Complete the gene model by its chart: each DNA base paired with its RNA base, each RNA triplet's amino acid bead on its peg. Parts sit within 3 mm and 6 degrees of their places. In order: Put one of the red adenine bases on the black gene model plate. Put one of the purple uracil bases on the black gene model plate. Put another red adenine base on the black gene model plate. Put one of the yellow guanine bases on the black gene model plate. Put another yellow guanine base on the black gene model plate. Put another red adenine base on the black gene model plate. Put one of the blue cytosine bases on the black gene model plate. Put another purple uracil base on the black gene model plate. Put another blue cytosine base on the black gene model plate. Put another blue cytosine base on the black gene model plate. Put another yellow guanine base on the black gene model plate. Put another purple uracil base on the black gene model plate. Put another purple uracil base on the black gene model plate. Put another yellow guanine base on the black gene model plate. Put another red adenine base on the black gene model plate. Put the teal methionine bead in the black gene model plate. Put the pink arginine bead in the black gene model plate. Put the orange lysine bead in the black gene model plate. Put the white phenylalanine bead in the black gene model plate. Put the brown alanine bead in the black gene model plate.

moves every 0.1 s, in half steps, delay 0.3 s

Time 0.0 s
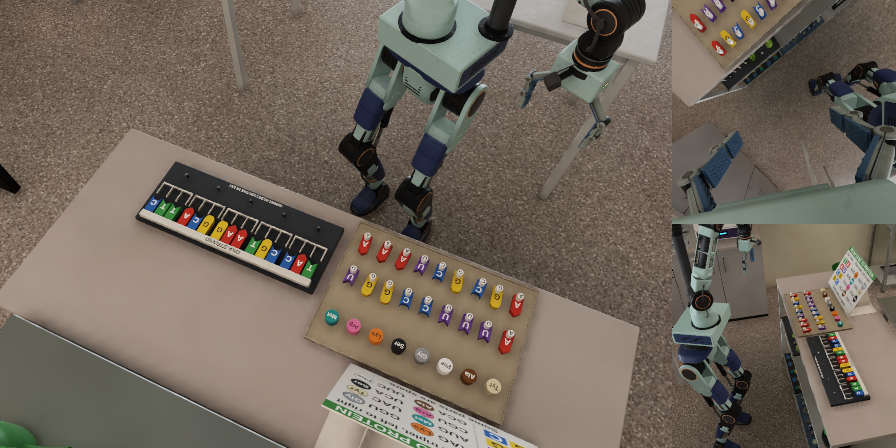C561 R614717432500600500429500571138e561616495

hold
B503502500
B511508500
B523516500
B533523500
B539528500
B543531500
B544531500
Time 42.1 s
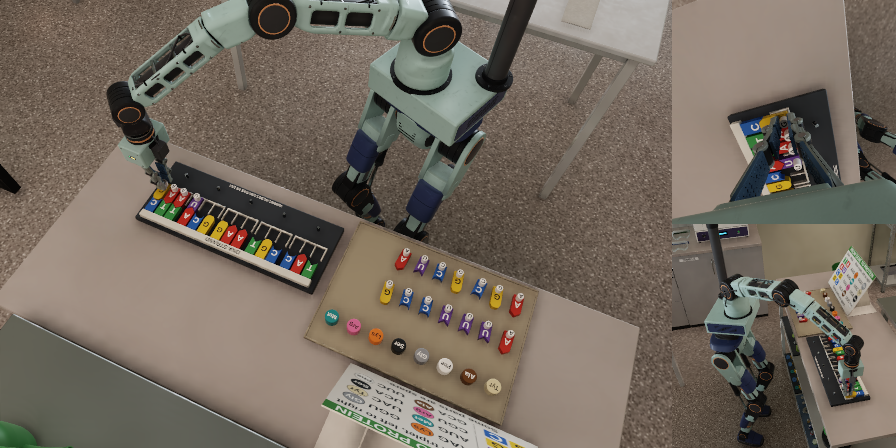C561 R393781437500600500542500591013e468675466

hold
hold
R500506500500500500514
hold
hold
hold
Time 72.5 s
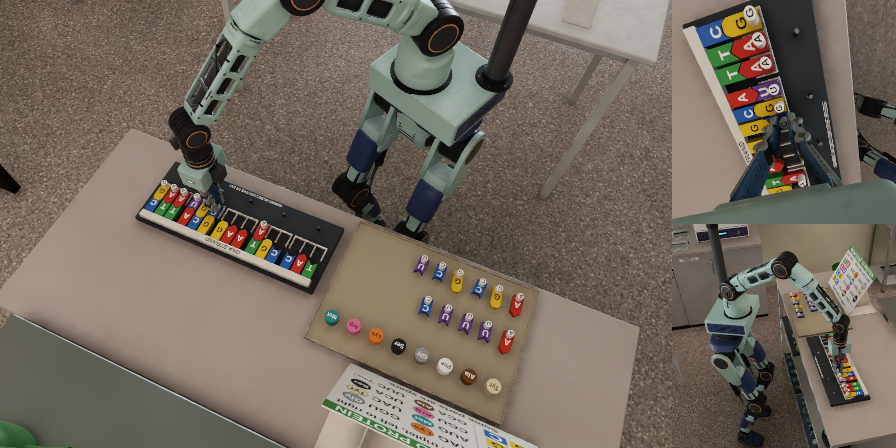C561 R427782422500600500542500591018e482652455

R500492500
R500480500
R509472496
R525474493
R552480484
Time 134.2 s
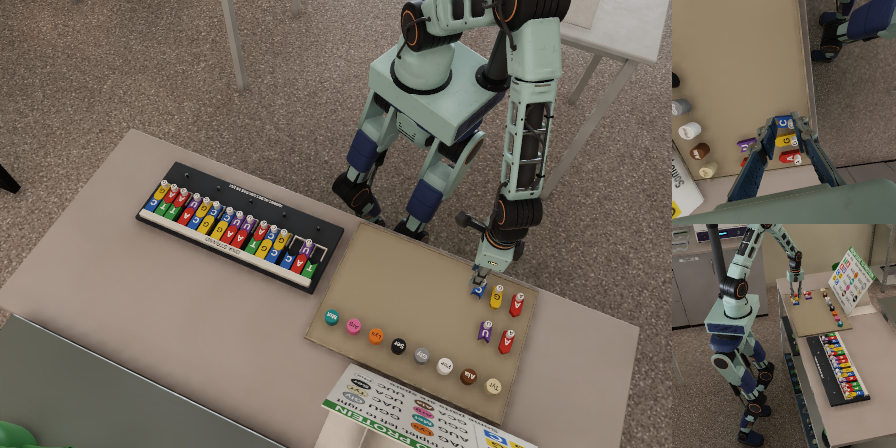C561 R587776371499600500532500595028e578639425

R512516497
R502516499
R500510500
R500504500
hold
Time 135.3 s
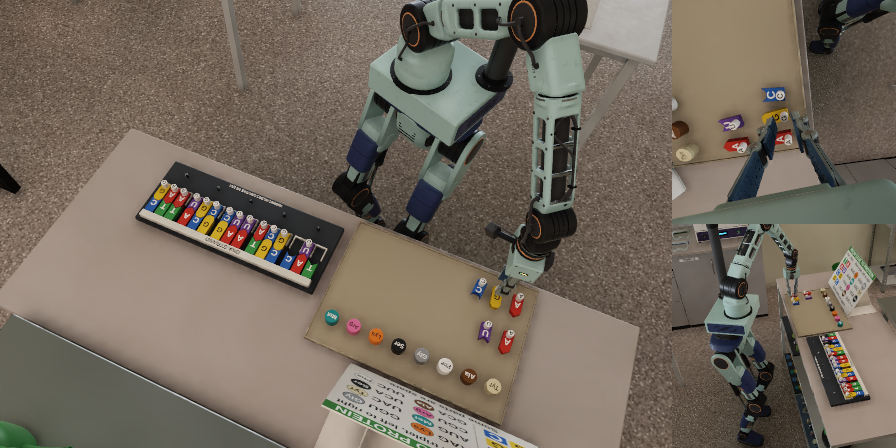C561 R597781368500600500532500595028e582644422

R500510500500500500480
hold
R500502500
R500502500
hold
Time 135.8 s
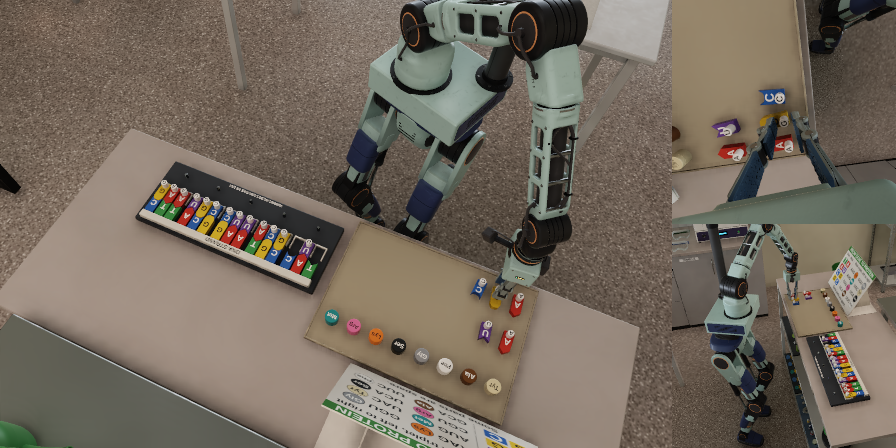C561 R597785368500600500532500595018e582646420

hold
hold
hold
R500488500
R498470501
R492450501
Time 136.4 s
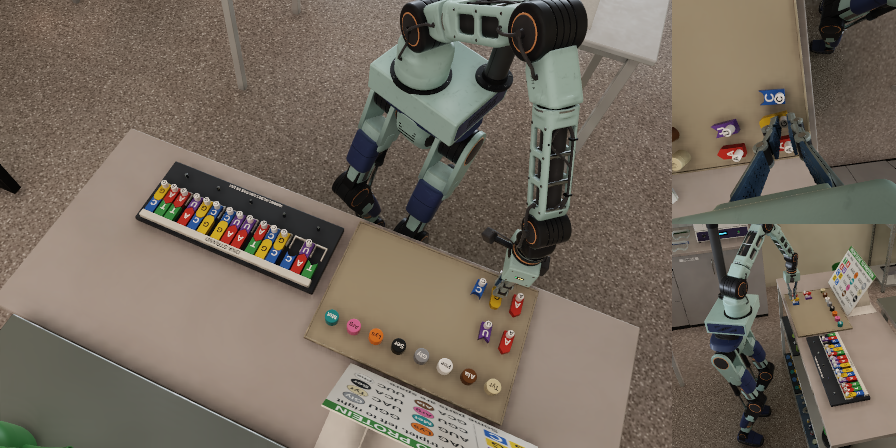C561 R597785368500600500532500595013e582646420

R478442505
R453450512
R428466520502502499500
R409480526
R402492529500502500500
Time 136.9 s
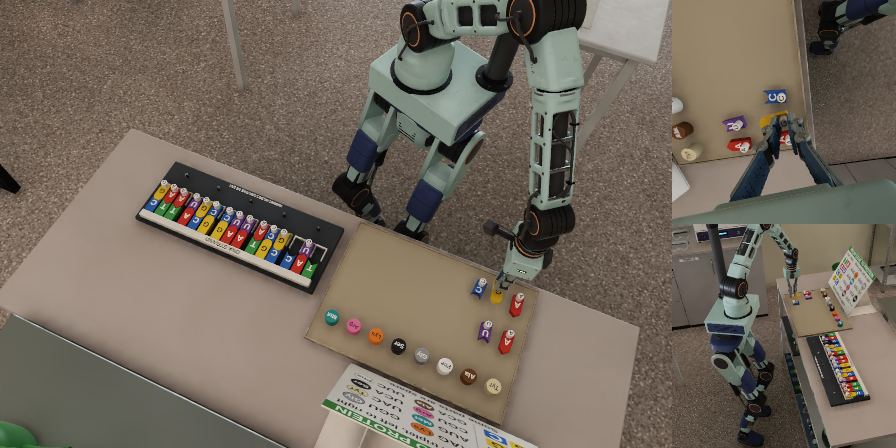C561 R592773370500600500532500595013e578638426

R397498529
R397500529501502502500
R397500529503504501500
R397500529
R397500529500502500500
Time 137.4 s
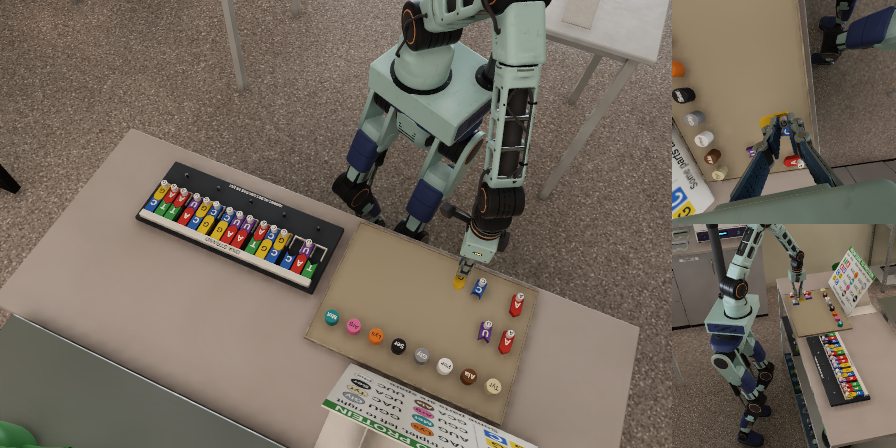C561 R568771376500600499533501594013e563631430

R395500530501502502500
R395500530501504502500
R399500528
R399500528500504500500
R399500528
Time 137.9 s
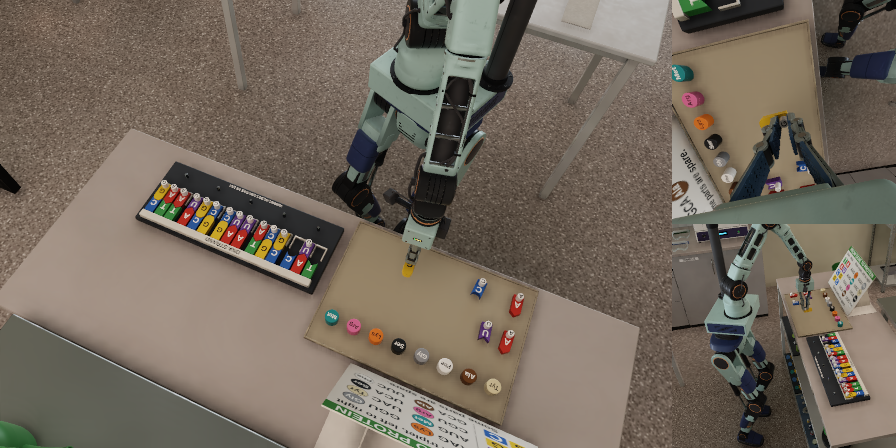C561 R537771384500600500536500593013e548628432

R397500529501502502500
R395500530501502502500
R397500529501504502500
R399500528
R401502527500502500500
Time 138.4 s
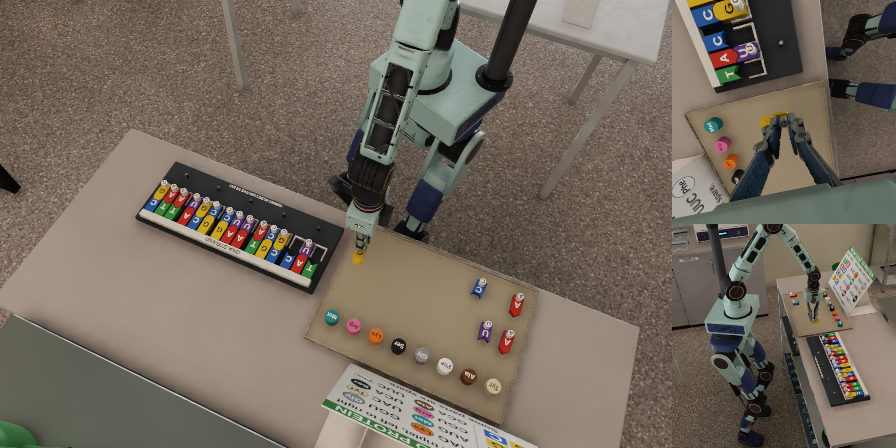C561 R511771391500600500538500592013e533629434

R405506528500502500500
R422512521
R449518513499502503500
R475520507
R493518503
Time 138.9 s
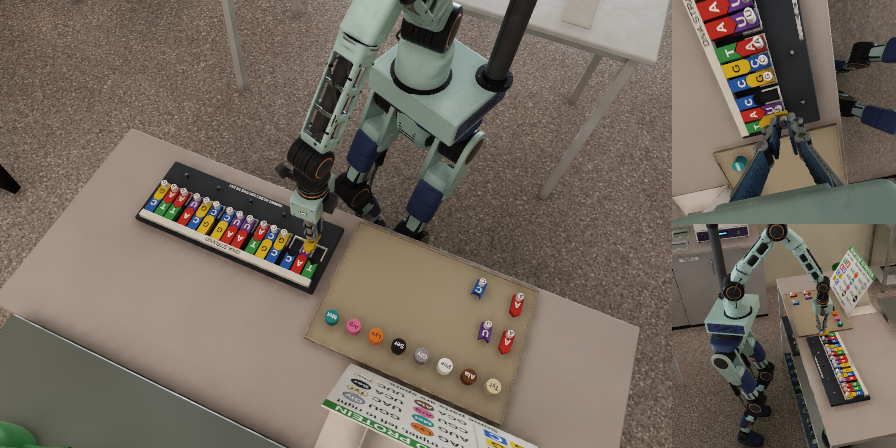C561 R484772398501600500541500591013e519632436

R500514500
R502512499
R502508499
R500504500
R500502500
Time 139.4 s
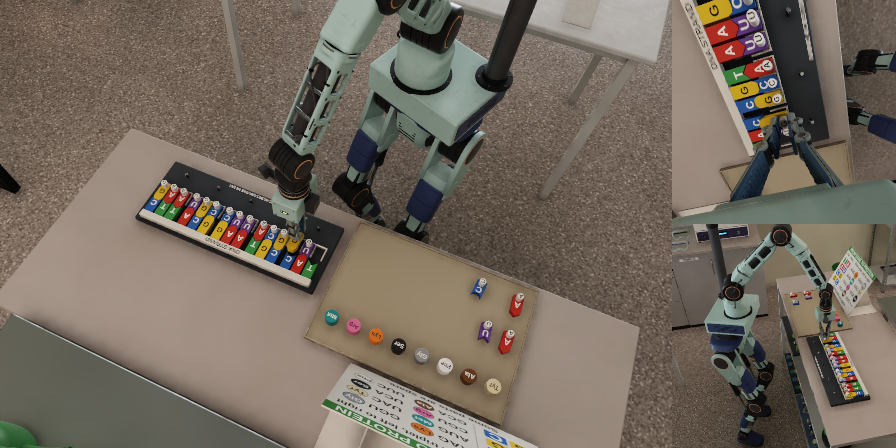C561 R479776399500600500541500591013e516635435

hold
hold
hold
R500502500
R500506500
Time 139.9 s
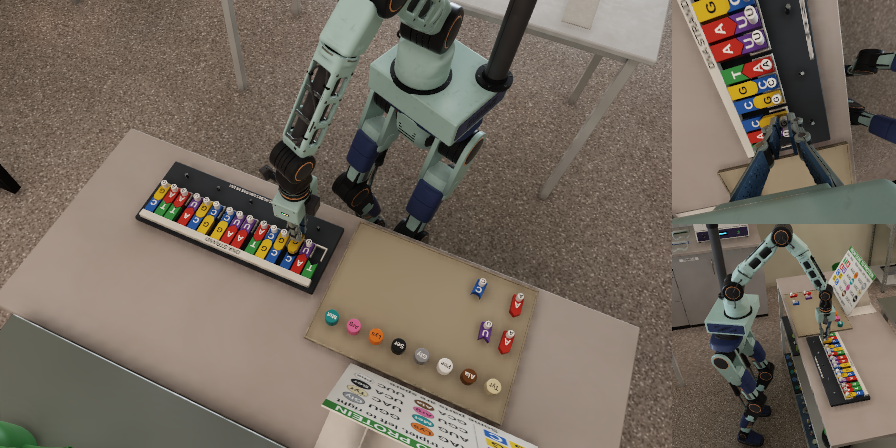C561 R479777399500600500541500591013e516636434

R500510500
R500510500
R499510498
R498510496
R499510498
R500510500
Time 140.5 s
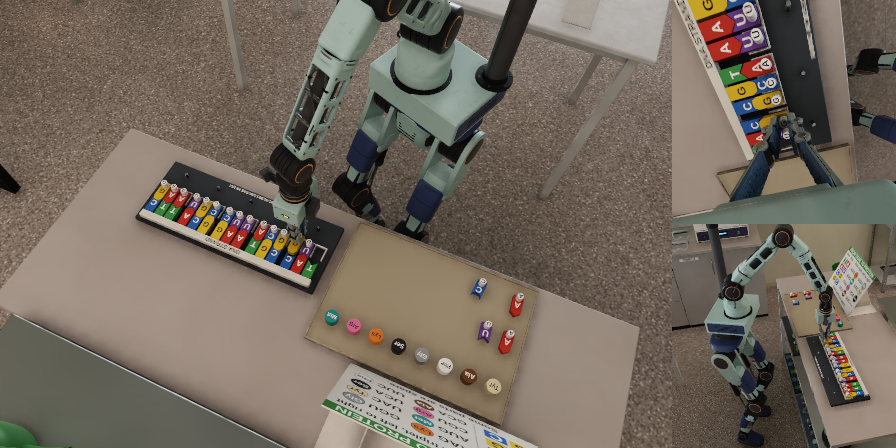C561 R479780399500600500541500591013e515637433

R500510500
R500508500
R500504500
hold
hold
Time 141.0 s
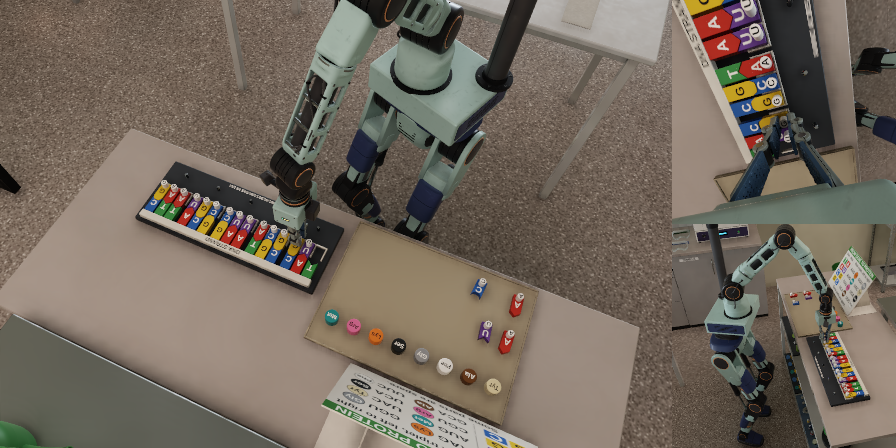C561 R479782398500600500541500591013e514639432

R500504500500500500514
hold
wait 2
R500492500
R500478500
R510470498
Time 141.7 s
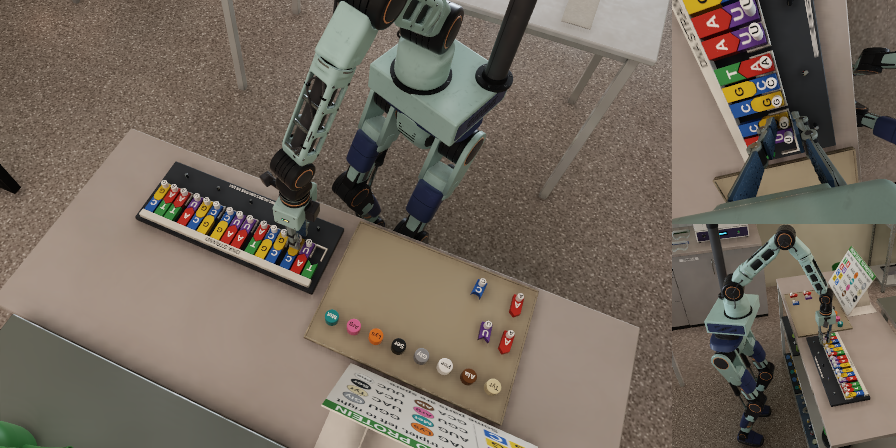C561 R479783399500600500541500591028e514639432

R527472493e518480512
R554478483
R581486476
R600494470
R603498471
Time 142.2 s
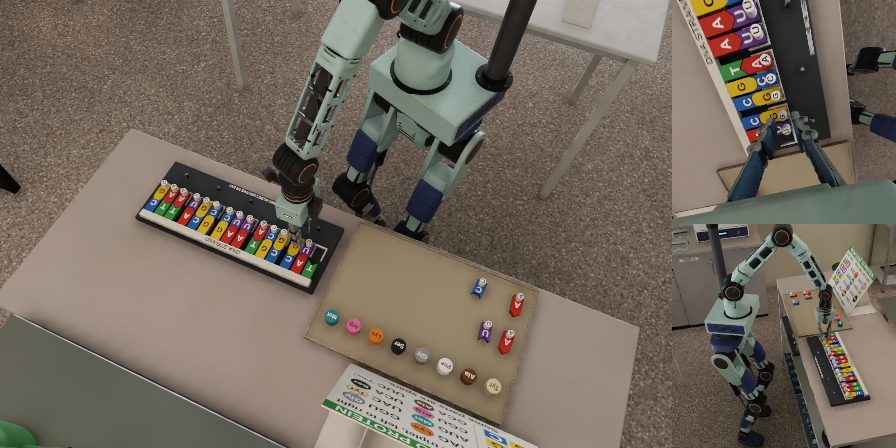C561 R485776397499600500541501591028e519634434

R604500468501498497500
R607500469
R607500469500498500500
R607500469
R605500470
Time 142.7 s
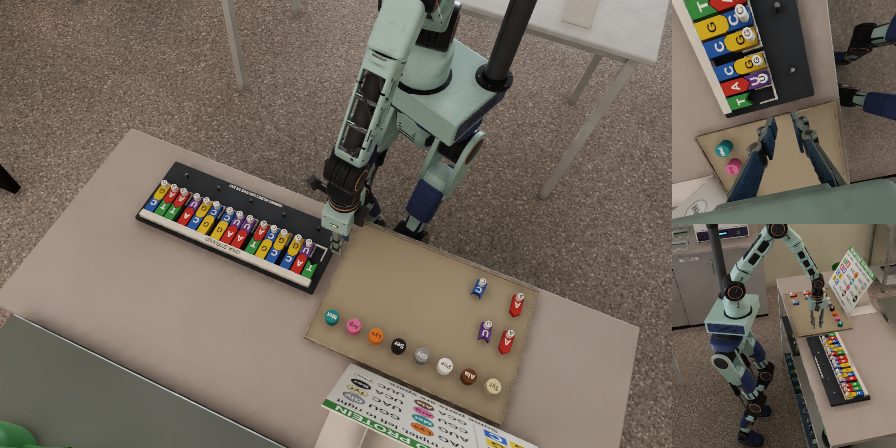C561 R510775390500600500541500591028e535631430

R604500468499498498500
R604500468
R605502470
R607502469
R604500468500498500500
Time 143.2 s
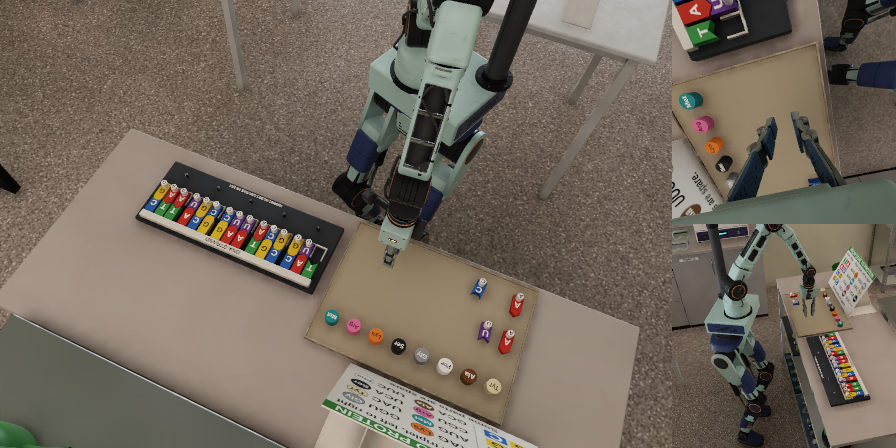C561 R542775381500600500539500592028e553632428

R606498468
R607500469
R603500471499498498500
R603500471
R606500468
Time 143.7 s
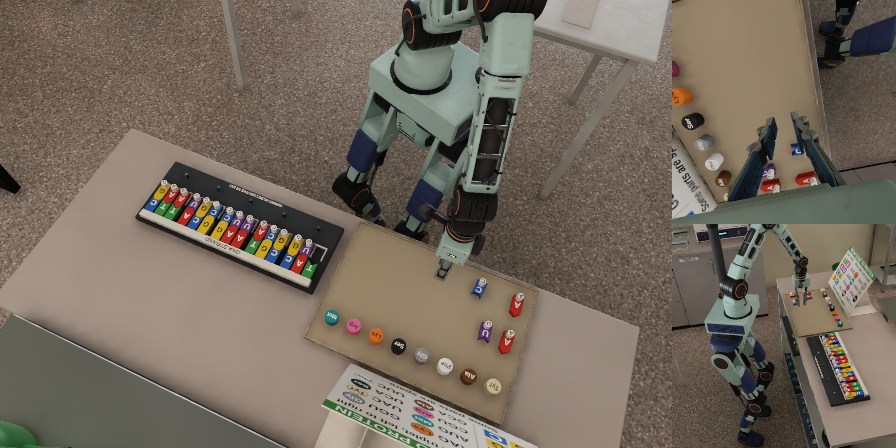C561 R572775373499600500538500592028e570635426

R607502469
R597502472
R585500474
R562504482
R533512490
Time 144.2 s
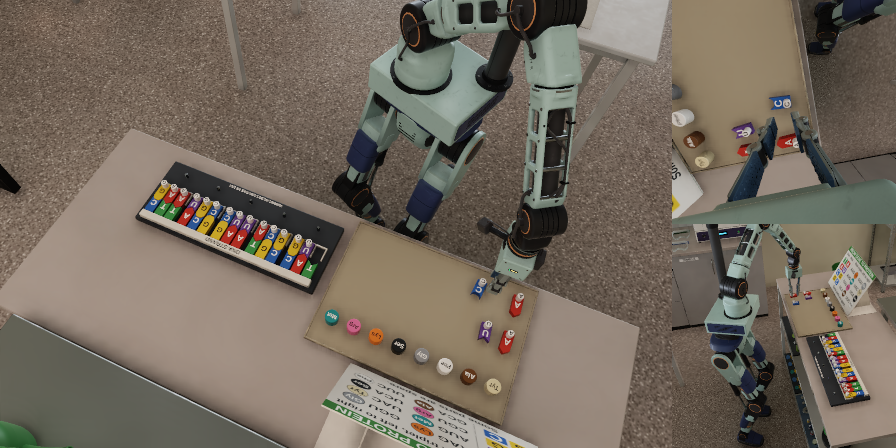C561 R597776367500600501538500593028e585643425

R513516494
R504516498
R500512500
hold
hold
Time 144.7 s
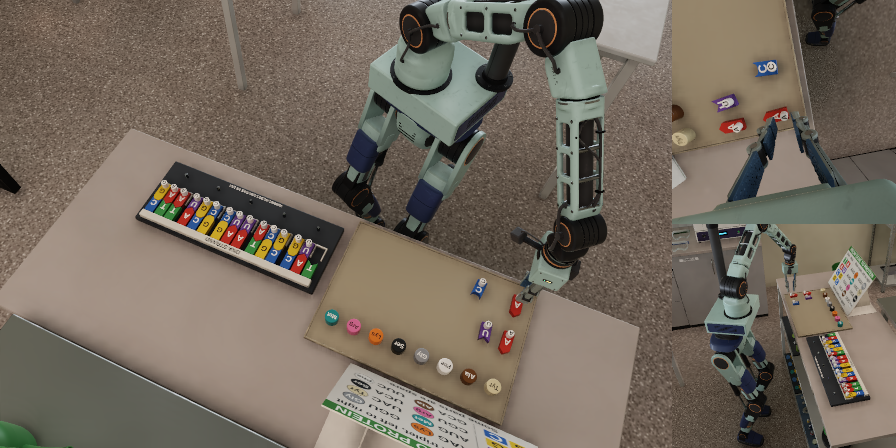C561 R609779363500600500538500593028e590648423

hold
R500508500500498500500
R498516501
R498522501500498500500
R498524501e495512489
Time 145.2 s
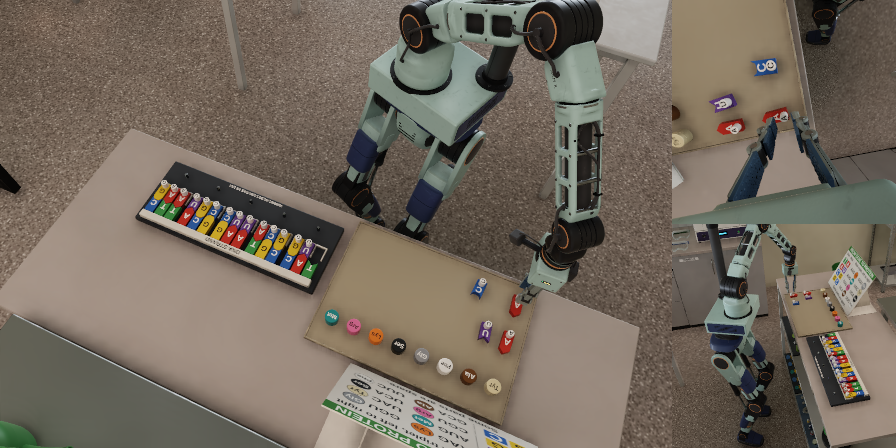C561 R609780363500600500537500593028e590648423

R500518500
R500510500500500500480
hold
R500502500
hold
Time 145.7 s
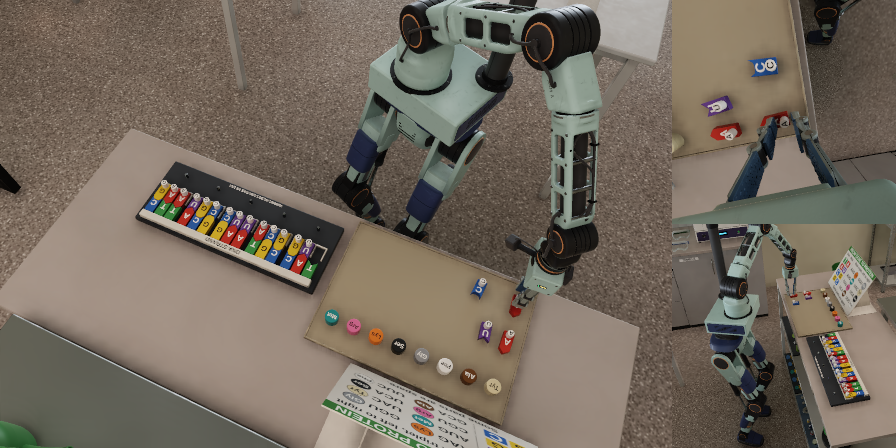C561 R608785363500600500536500593026e589651420

hold
R500488500
R498472501
R492452501
R481442506
